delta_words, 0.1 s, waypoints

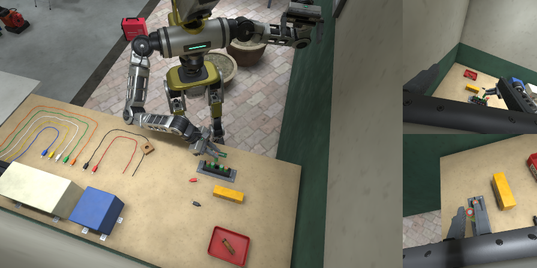R 43 883 448, 68 70 -21, -30 1 -95, 17. L 328 517 701, -18 22 -96, -98 -9 16, 110. Base. Camera 1053, -2 85 52, 100 2 0

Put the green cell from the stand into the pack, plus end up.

R right 5 down 34 near 12 cw 1 tipleft 1 close 17 L right 0 B500500500
